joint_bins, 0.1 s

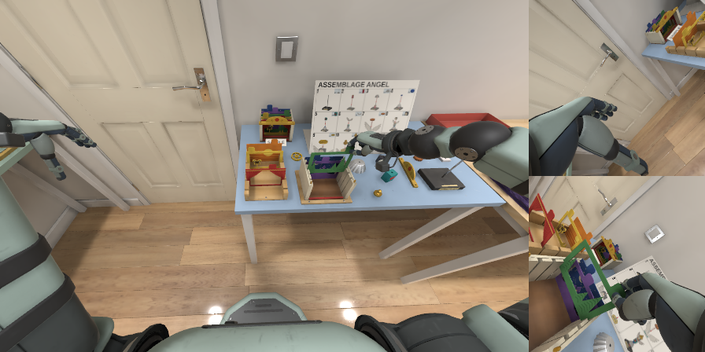R joints 153 66 34 112 38 -3 -67, 531 -304 972, 22 5 -97, 90 37 22, 0, tips 18 53 94, 18 62 107, 3 56 107, -8 27 57. L joints 155 -9 -73 106 -70 -24 -7, 421 400 1090, 0 0 -100, -100 0 0, 81, tips 13 10 103, 18 -89 104, 3 -89 105, -11 -90 102. Torso joints 632. Base. Camera 130 -3 1361, 64 -2 -77, -3 -100 0

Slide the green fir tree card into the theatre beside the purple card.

122 130 125 130 121 134 124 0 128 128 128 128 128 128 128 128 128 128 128 128 128 128 128 128 128 128 128 255 128 128 128 128 128 128 128 128 128 128 128 128 128 128 128 128
